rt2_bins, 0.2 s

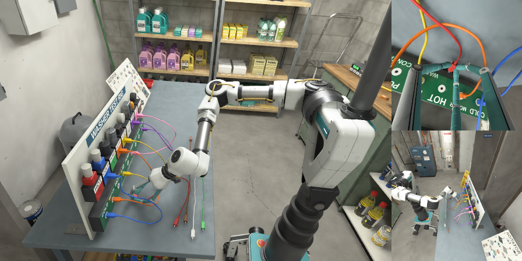R 688 87 25, 65 8 -76, -7 100 5, 8, tips 0 -22 199, 4 1 200, -4 1 200. Base. Camera 395 642 783, 10 -81 -57, -99 -16 6

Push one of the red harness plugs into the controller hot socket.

0 126 130 124 128 127 127 241 128 128 128 129 129 128 128 128 128 128 128 128
